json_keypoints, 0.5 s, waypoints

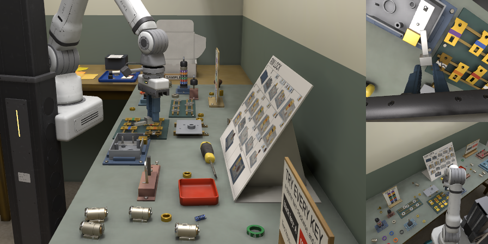R -139 -440 82, 0 2 -100, 63 77 1, 19. Base. Camera -1331 -908 452, 91 29 -29, 30 -95 0
{"arm": {"points": [-138.9, -442.6, 201.9, -151.6, -455.6, 81.7, -126.8, -425.3, 82.2]}, "base": [0.0, 0.0, 0.000]}

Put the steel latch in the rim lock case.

{"arm": {"points": [-268.2, -453.2, 195.7, -278.7, -454.3, 75.8, -259.7, -448.0, 75.7]}, "base": [-0.1, 0.0, 0.000]}
